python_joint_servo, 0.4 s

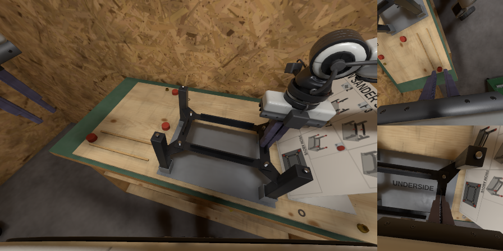R joints 121 55 -117 122 -76 80 77, 380 -233 150, 0 0 -100, -26 -97 0, 3. L joints 134 75 -102 124 -76 103 -69, 367 339 285, 23 7 -97, -86 47 -17, 22. Torso joints 355. Base. Head 1 50. Camera 147 1 504, 64 1 -77, 1 -100 0
right.servo_j([2.107, 0.956, -2.044, 2.124, -1.330, 1.399, 1.339])
right.gripper.move(0.003)
left.servo_j([2.342, 1.307, -1.775, 2.170, -1.319, 1.805, -1.198])
left.gripper.move(0.022)
torso.move(0.355)
base.move(0.000, 0.000, 0.000)
head.move(0.010, 0.872)

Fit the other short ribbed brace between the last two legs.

right.servo_j([2.107, 0.956, -2.043, 2.126, -1.330, 1.399, 1.340])
right.gripper.move(0.022)
head.move(0.001, 0.873)
